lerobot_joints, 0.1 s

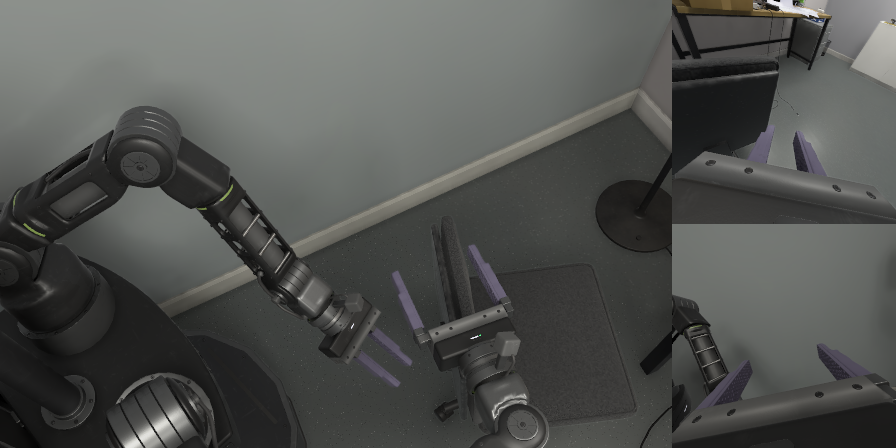R joints -82 -65 -88 97 1 66 91, 499 -310 909, 41 91 -7, 91 -41 -2, 110. L joints -36 65 3 105 143 24 -2, 413 -316 628, 20 -78 -60, -97 -25 0, 33. Torso joints 364. Camera 128 -581 1859, 29 40 -87, 72 -69 -7
{"right_j1.pos": -81.9, "right_j2.pos": -65.4, "right_j3.pos": -88.4, "right_j4.pos": 97.1, "right_j5.pos": 1.0, "right_j6.pos": 66.0, "right_j7.pos": 90.6, "right_grip.pos": 100, "left_j1.pos": -36.4, "left_j2.pos": 64.9, "left_j3.pos": 3.5, "left_j4.pos": 104.8, "left_j5.pos": 142.6, "left_j6.pos": 23.8, "left_j7.pos": -2.2, "left_grip.pos": 30, "t1.pos": 363.9}

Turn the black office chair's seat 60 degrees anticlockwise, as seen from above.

{"right_j1.pos": -81.9, "right_j2.pos": -65.3, "right_j3.pos": -88.4, "right_j4.pos": 97.1, "right_j5.pos": 1.0, "right_j6.pos": 66.0, "right_j7.pos": 90.7, "right_grip.pos": 100, "left_j1.pos": -38.1, "left_j2.pos": 63.3, "left_j3.pos": 1.9, "left_j4.pos": 109.3, "left_j5.pos": 145.2, "left_j6.pos": 26.9, "left_j7.pos": -3.7, "left_grip.pos": 67, "t1.pos": 363.8}
